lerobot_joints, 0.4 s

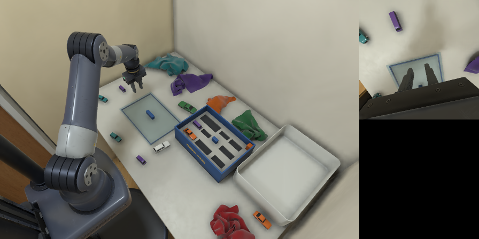R joints -42 59 62 0 59 -50, 486 379 892, 0 -1 -100, 100 4 0, 31. Torso joints 547. Base. Camera 150 -399 1690, 38 47 -80, 78 -63 -1
{"j1.pos": -41.8, "j2.pos": 59.1, "j3.pos": 61.8, "j4.pos": -0.4, "j5.pos": 59.3, "j6.pos": -50.4, "grip.pos": 28, "t1.pos": 546.5, "forward.pos": 0.0, "left.pos": 0.0, "turn_left.pos": 0.0}

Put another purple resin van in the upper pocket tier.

{"j1.pos": -50.0, "j2.pos": 66.7, "j3.pos": 46.7, "j4.pos": -0.4, "j5.pos": 66.6, "j6.pos": -43.1, "grip.pos": 28, "t1.pos": 546.4, "forward.pos": 0.0, "left.pos": 0.1, "turn_left.pos": 0.0}
